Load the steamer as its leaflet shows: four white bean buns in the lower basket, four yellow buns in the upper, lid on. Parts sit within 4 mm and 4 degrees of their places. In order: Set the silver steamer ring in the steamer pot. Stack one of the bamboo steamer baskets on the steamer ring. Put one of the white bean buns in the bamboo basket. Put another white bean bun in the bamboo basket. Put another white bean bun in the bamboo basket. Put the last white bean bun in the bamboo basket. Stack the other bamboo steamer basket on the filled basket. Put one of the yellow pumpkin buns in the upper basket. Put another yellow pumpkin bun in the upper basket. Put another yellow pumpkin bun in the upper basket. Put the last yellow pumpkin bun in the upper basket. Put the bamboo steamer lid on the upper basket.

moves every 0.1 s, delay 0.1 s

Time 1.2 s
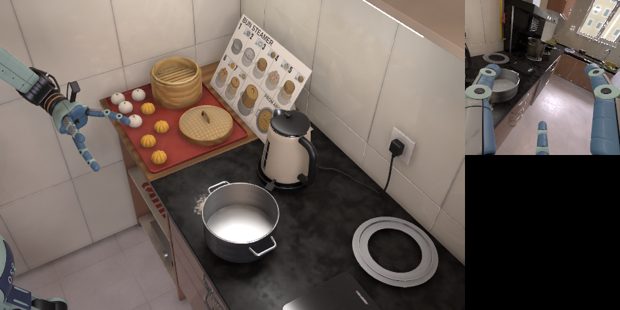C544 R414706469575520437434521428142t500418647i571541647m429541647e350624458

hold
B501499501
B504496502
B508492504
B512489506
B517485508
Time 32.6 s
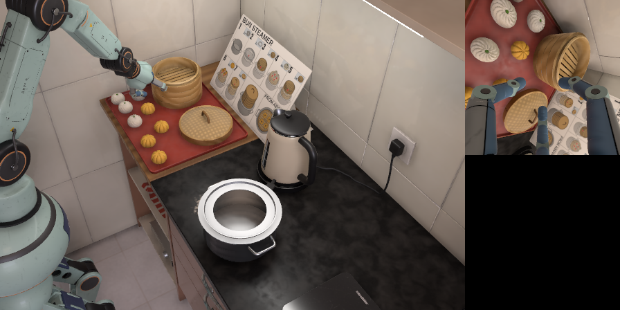C544 R427752590526579556575447539061t500461646i533519647m467519647e386634507

R505502515510512508500
R505503515510511509500
R506503515511511509500
R506505515510510508500
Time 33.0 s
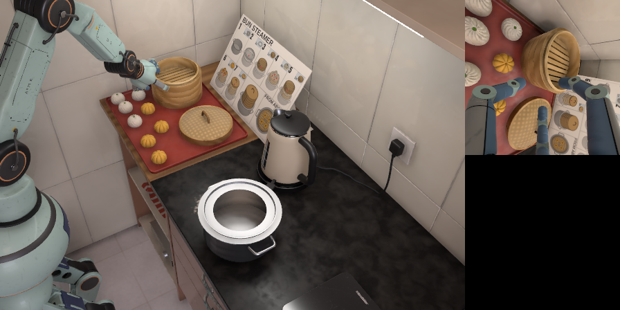C544 R430753597527573563587453516061t500461646i533519647m467519647e388637510

R505508514508507507500
R504511513506505505500
R503508508503503503500
hold
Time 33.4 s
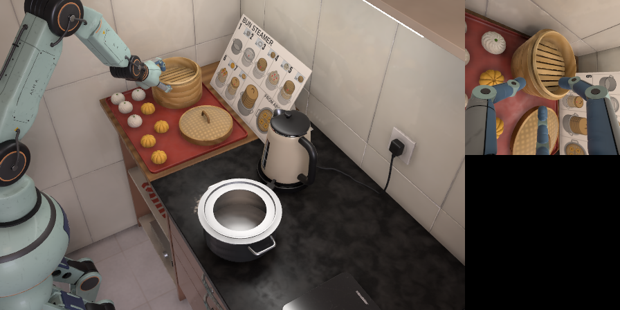C544 R432756603527567569593462500061t500461646i533519647m467519647e391643515

hold
hold
hold
R501510501
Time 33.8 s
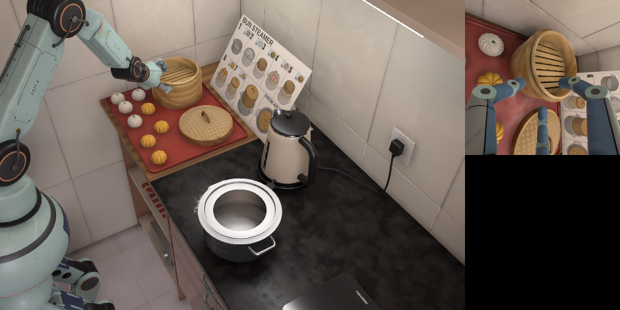C544 R432756604527567569593463499061t500461646i533519647m467519647e391643516

R502519501
R503522502
R502521503501499499500
R502517504
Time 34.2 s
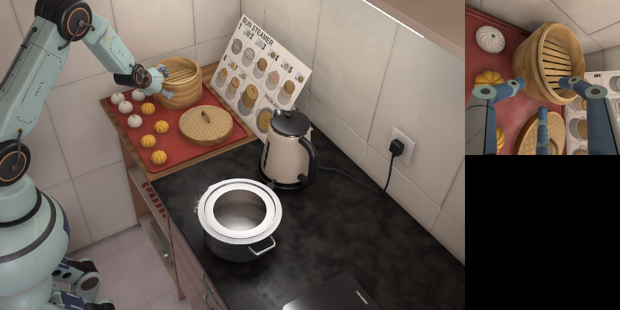C544 R433764605527567569593463499061t500461646i533519647m467519647e394648519

R501513503500500500500
R500507501
R500502500
hold
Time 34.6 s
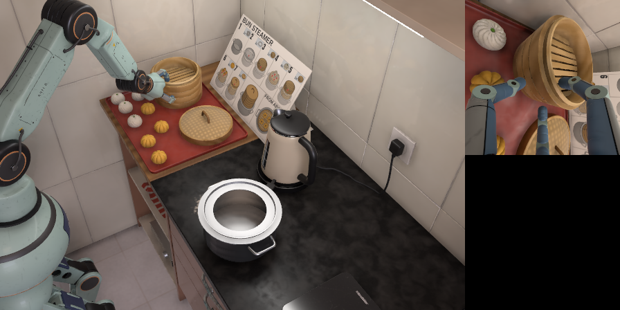C544 R434769606527567569593463500061t500461646i533519647m467519647e395652522

hold
Rt500511500i490494500m510494500
hold
Rt500511500i489494500m511494500
Rt500511501i489494500m511494500
Rt500511501i499500500m509494500
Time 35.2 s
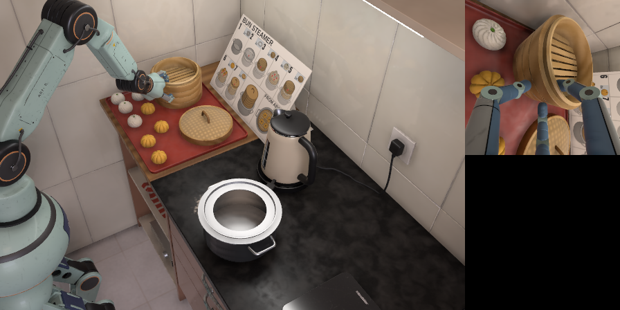C544 R434769605527567569593463499041t500471646i525514647m476514647e396652522

Rt500500499i496498498m503498498
Rt500500497i491496495m506497495
Rt500502496i486492493m509496494
hold
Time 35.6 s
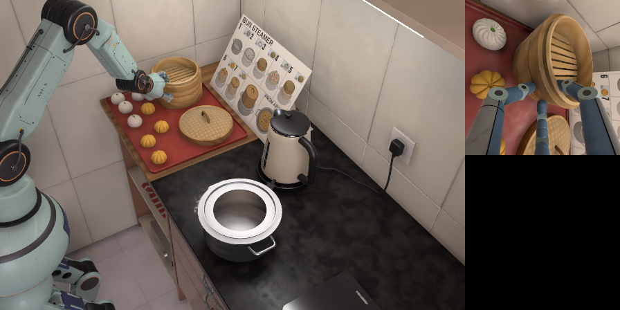C544 R434769605527567569593463499033t500477646i523513647m479511646e395652522

R500500500i489494495
hold
hold
R501488494501501499500
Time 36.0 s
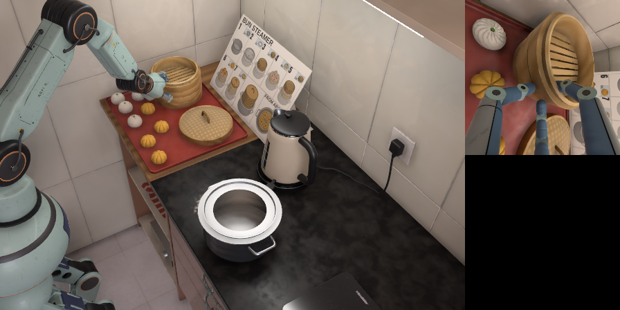C544 R434769605527567569593463500030t500478644i522512646m480509644e395652522

R502476486501503499500
R503474472501506500500
R505481459500509501500
R507485452499512501500t500504499i489494495m506499498
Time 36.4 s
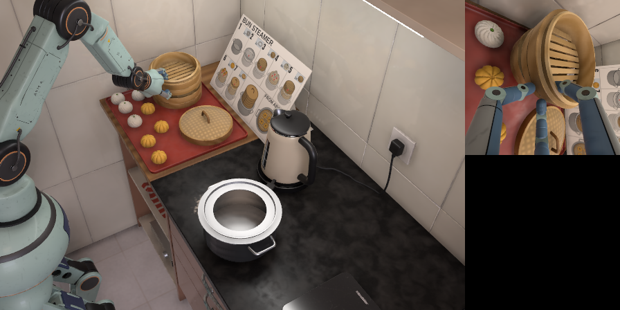C544 R434761599531567568593462495026t500478644i521511646m483507643e393645516

R507489450499513501500
R507492449499514501500i489494496
R507494449499516501500t500504499m507499498
R508495449499517501500
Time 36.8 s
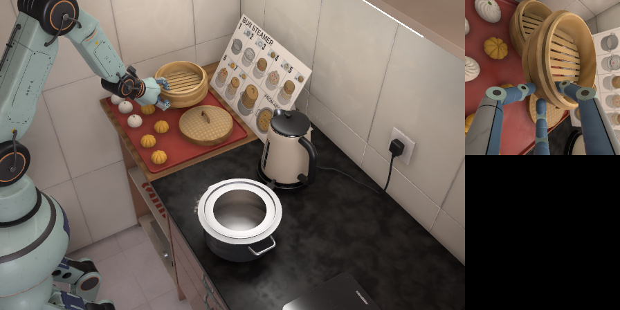C544 R438756577542569560591464478026t500479644i520511646m483507643e390635505

R509495449499517501500
R510494449499518500500
R510494450498519500500m508500498
R512495451498519500500
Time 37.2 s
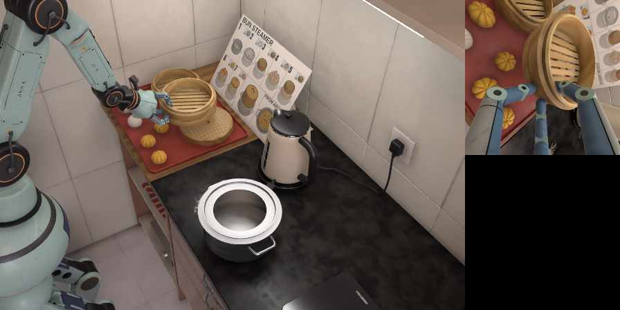C544 R441754554554570547583465457025t500479644i520511646m483506644e388630497

R514495452498519501500i489495495
R517495452498519501500
R518495454499519500500m508501497
R520495455499519500500
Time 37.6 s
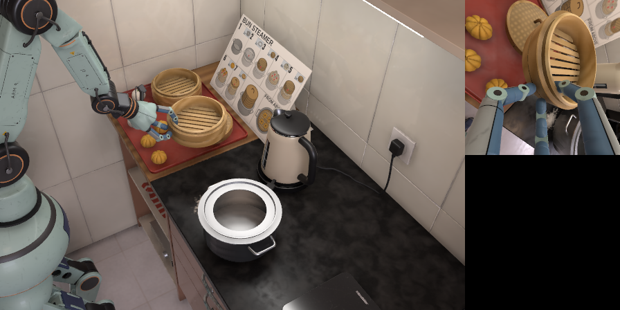C544 R447752532563573528569465436025t500479644i520511646m483507644e385626490

R521494455499519500500
R522494453499519500500
R523494453499518500500i489494494
R524494454499517499500
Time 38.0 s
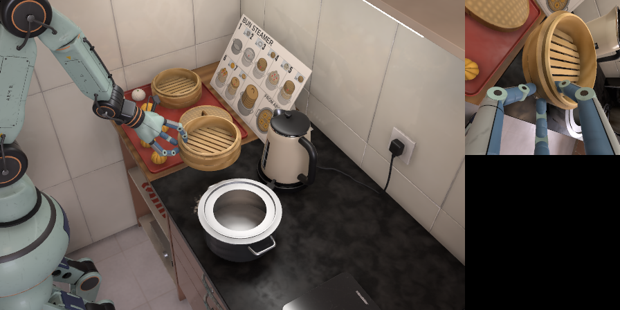C544 R456750512567574509549465420025t500480644i520511646m483507644e385624484

R526494455499517499500
R527494456499516499500
R528495455500516499500i488495494
R527496457500514499500t500502499
